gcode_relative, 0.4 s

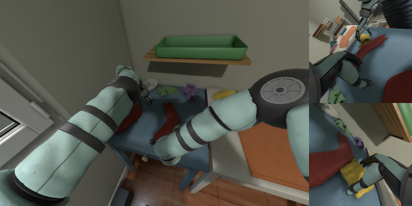R 503 25 774, 29 -7 -95, 92 -26 30, 76, tips 12 -5 105, 18 84 105, 4 83 106. L 623 245 842, 0 -1 -100, 13 99 -1, 53, tips 13 -7 105, 18 -72 105, 3 -72 105. Base. Head 17 29. Camera 219 27 1259, 68 26 -68, 29 -96 -8

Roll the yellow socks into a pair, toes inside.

T1 G91 G1 X0.4 Y0.3 Z-7.0 A-1.1 B-2.7 C0.1 S64.1
T1 M100 (thumb) -0.1 7.1 1.0
T1 M100 (index) 0.1 -5.0 0.5
T1 M100 (middle) 0.0 -2.4 0.0
T2 G91 G1 X-0.4 Y0.5 Z0.1
